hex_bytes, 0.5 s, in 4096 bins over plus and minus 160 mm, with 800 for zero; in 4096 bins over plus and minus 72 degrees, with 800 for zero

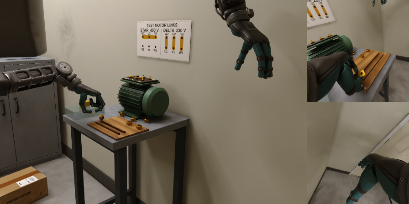R 288 94 733, 2 100 4, 41 3 -91, 96, tips 15 -12 123, 21 106 124, 4 106 125, -13 107 122. L -241 330 1021, 20 95 -26, -96 14 -22, 5, tips 18 -30 107, 19 -57 108, 7 -44 64, -10 -42 57. Base. Camera 370, 1 26 97, 100 -2 0

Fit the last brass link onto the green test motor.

80080080080080080000080080080080080080080080080080080080081472E6CA7D67FA84BFFF8008008008008008008007F37ED800800800800800800
